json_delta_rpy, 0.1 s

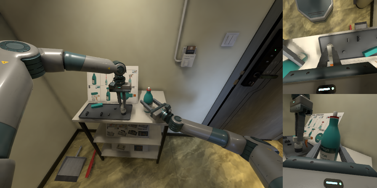R 677 -4 886, 77 64 0, 64 -77 -1, 67. L 617 156 878, -9 0 -100, 0 100 0, 17. Base. Head 3 35. Camera 143 4 1321, 81 4 -58, 5 -100 0

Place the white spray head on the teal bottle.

{"right": {"grip": 0.44}, "left": {"position": {"x": 0.9, "y": 0.0, "z": 10.4}, "grip": 0.00}}
